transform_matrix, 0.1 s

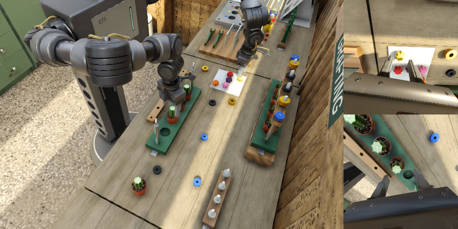R 438 -54 125, 0 0 -100, 97 -23 0, 64. L 542 383 61, 0 0 -100, 2 -100 0, 39. Camera 818 -540 847, -38 49 -78, 79 61 0
right matrix: 0.231 0.973 0.003 0.438 0.973 -0.231 0.002 -0.054 0.003 0.002 -1.000 0.125; gripper: 0.064
left matrix: 1.000 0.022 -0.003 0.542 0.022 -1.000 -0.005 0.383 -0.003 0.005 -1.000 0.061; gripper: 0.039

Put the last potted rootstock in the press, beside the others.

right matrix: 0.232 0.973 -0.001 0.450 0.973 -0.232 0.003 -0.095 0.002 -0.001 -1.000 0.161; gripper: 0.067
left matrix: 1.000 0.021 -0.002 0.541 0.021 -1.000 -0.004 0.383 -0.002 0.004 -1.000 0.061
